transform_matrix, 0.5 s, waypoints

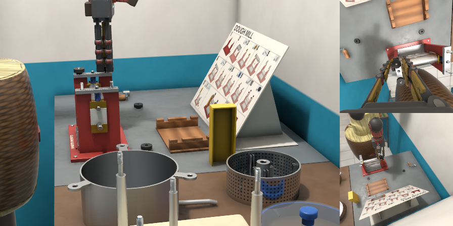R 397 58 201, 0 0 -100, -28 -96 0, 35. Camera 126 -1412 523, 28 91 -30, 95 -30 -1
matrix: 0.960 -0.281 -0.001 0.397 -0.281 -0.960 0.000 0.058 -0.001 0.001 -1.000 0.201; gripper: 0.035

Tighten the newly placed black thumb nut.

matrix: 0.829 -0.559 0.001 0.397 -0.559 -0.829 0.002 0.058 0.000 -0.002 -1.000 0.201; gripper: 0.020
